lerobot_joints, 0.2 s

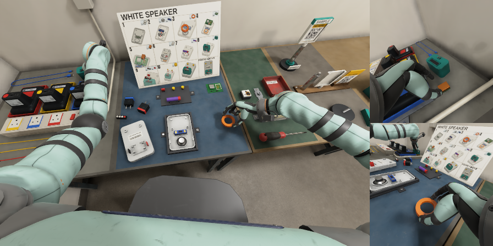R joints 34 62 -42 109 108 -50 18, 423 -150 43, -34 46 -82, 80 60 1, 30, tips 13 10 104, 12 68 105, 6 38 53. L joints 51 19 19 58 -3 -94 125, 648 476 50, 45 7 -89, 18 -98 1, 18, tips 13 -18 104, 13 -61 105, 5 -37 62. Torso joints 234. Base. Head 4 54. Camera 135 5 540, 46 4 -88, 7 -100 -1
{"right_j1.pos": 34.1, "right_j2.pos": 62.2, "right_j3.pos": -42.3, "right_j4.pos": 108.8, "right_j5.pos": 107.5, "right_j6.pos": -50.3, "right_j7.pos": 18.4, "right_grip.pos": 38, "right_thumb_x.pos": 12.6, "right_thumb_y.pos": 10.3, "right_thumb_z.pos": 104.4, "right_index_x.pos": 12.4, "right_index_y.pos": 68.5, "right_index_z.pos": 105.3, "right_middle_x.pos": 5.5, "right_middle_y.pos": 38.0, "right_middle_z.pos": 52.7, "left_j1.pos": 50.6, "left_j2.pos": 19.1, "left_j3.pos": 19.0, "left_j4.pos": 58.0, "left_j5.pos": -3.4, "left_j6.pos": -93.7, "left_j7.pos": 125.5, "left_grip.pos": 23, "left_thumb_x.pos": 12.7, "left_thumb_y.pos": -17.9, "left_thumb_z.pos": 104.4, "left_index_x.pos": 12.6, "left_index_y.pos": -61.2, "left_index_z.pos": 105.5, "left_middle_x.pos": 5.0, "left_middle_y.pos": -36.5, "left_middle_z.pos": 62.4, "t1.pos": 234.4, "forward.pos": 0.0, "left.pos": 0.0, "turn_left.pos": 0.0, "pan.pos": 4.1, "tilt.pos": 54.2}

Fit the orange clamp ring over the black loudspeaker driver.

{"right_j1.pos": 34.1, "right_j2.pos": 62.2, "right_j3.pos": -42.3, "right_j4.pos": 108.8, "right_j5.pos": 107.6, "right_j6.pos": -50.3, "right_j7.pos": 18.4, "right_grip.pos": 19, "right_thumb_x.pos": 12.9, "right_thumb_y.pos": 20.8, "right_thumb_z.pos": 103.4, "right_index_x.pos": 13.2, "right_index_y.pos": 58.6, "right_index_z.pos": 104.6, "right_middle_x.pos": 5.5, "right_middle_y.pos": 38.0, "right_middle_z.pos": 52.6, "left_j1.pos": 51.3, "left_j2.pos": 19.1, "left_j3.pos": 18.8, "left_j4.pos": 56.2, "left_j5.pos": -4.5, "left_j6.pos": -93.5, "left_j7.pos": 127.0, "left_grip.pos": 23, "left_thumb_x.pos": 12.8, "left_thumb_y.pos": -18.1, "left_thumb_z.pos": 104.4, "left_index_x.pos": 12.6, "left_index_y.pos": -60.0, "left_index_z.pos": 105.4, "left_middle_x.pos": 4.9, "left_middle_y.pos": -36.6, "left_middle_z.pos": 62.6, "t1.pos": 234.3, "forward.pos": 0.1, "left.pos": 0.0, "turn_left.pos": 0.0, "pan.pos": 4.1, "tilt.pos": 54.2}
